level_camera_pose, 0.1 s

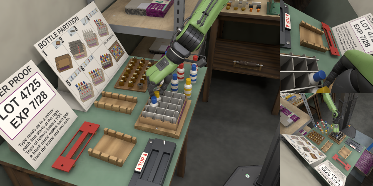R 30 597 753, -10 98 19, -89 -1 -46, 8, tips 15 31 125, 16 64 125, 7 45 63, -10 43 55. Base. Camera 688, -3 62 78, 100 5 0
R507649438490598519411499454008t500500500i500500500m500500500r500500500 B500500500

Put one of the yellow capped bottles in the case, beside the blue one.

R507649438490598519411500454011t500498500i500501500m500500502r500500501
